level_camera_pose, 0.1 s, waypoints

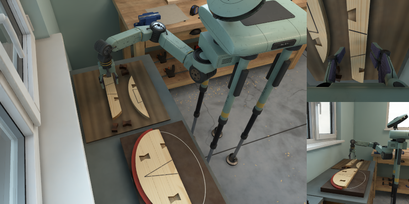R -246 1015 1019, 1 100 -1, -96 1 -28, 70. Base. Camera 1097, 0 76 65, 100 -1 0
R439754505501600499404501472070 B500500500

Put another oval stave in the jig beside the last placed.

R439755504500600499404500473070 B500499500
